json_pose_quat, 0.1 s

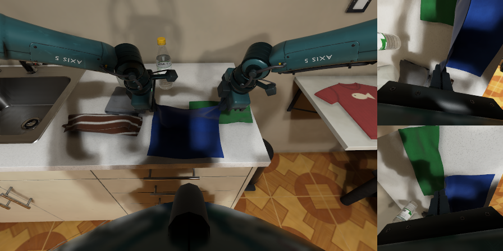R 544 -108 1020, 34 20 -92, -93 -8 -36, 2. L 542 115 1015, 34 -8 -94, -94 0 -35, 2. Base. Head 0 48. Camera 108 0 1408, 67 0 -74, 0 -100 0
{"right": {"position": [0.544, -0.108, 1.020], "rotation": [0.190, -0.734, 0.649, -0.060], "gripper": 0.002}, "left": {"position": [0.542, 0.115, 1.015], "rotation": [0.095, -0.689, 0.702, -0.153], "gripper": 0.002}, "base": [0.000, 0.000, 0.000], "head": [0.002, 0.838]}

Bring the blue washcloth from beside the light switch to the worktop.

{"right": {"position": [0.525, -0.108, 1.013], "rotation": [0.224, -0.743, 0.626, -0.078], "gripper": 0.003}, "left": {"position": [0.526, 0.116, 1.010], "rotation": [0.123, -0.683, 0.698, -0.180], "gripper": 0.003}, "head": [0.002, 0.836]}
